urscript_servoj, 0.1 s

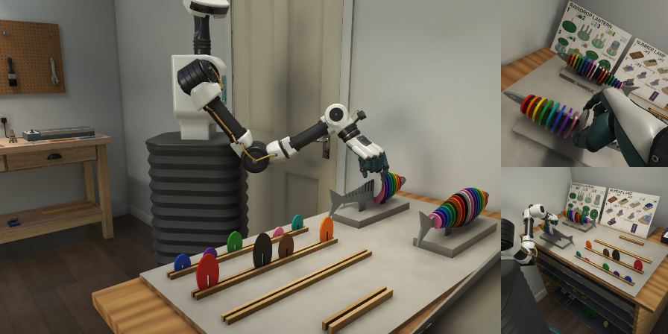R joints 31 -6 90 -23 -84 45, 594 -239 141, 18 15 -97, 72 -70 3, 31, tips 15 15 124, 15 78 126, 6 45 63, -10 42 56, -22 42 51. Torso joints 414. Base. Camera 351 -1474 439, -12 97 -22, 99 12 -1
servoj([0.5431, -0.1012, 1.5742, -0.4080, -1.4633, 0.7806])
rq_move(172)
set_thumb([0.015, 0.015, 0.124])
set_index([0.015, 0.078, 0.126])
set_middle([0.006, 0.045, 0.063])
set_ring([-0.010, 0.042, 0.056])
set_little([-0.022, 0.042, 0.051])
set_torso([0.414])
set_base([0.000, 0.000, 0.0000])

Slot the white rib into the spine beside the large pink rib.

servoj([0.5351, -0.1020, 1.5696, -0.4094, -1.4517, 0.7851])
rq_move(211)
set_thumb([0.016, 0.028, 0.123])
set_index([0.016, 0.066, 0.124])
set_ring([-0.011, 0.042, 0.057])
set_little([-0.021, 0.041, 0.051])
set_base([0.000, 0.000, -0.0002])
